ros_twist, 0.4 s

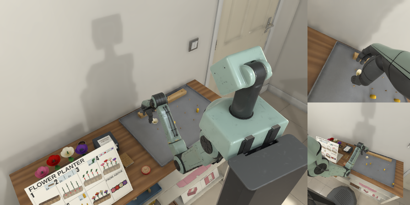R 665 37 113, -1 1 -100, 100 -4 -1, 57, tips 19 18 149, 31 94 150, 9 94 150, -13 49 80. Base. Camera -337 438 1215, 68 -30 -67, -41 -91 -1

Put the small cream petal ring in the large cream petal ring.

twist: {linear: {x: 0.031, y: -0.138, z: -0.048}, angular: {x: -0.01, y: 0.00, z: -0.11}}
gripper: {position: 0.057}
thumb: {thumb_x: 0.000, thumb_y: 0.000, thumb_z: 0.000}
index: {index_x: 0.000, index_y: 0.000, index_z: 0.000}
middle: {middle_x: 0.000, middle_y: 0.000, middle_z: 0.000}
ring: {ring_x: 0.000, ring_y: 0.000, ring_z: 0.000}
cmd_vel: {linear: {x: 0.000, y: 0.000}, angular: {z: 0.000}}
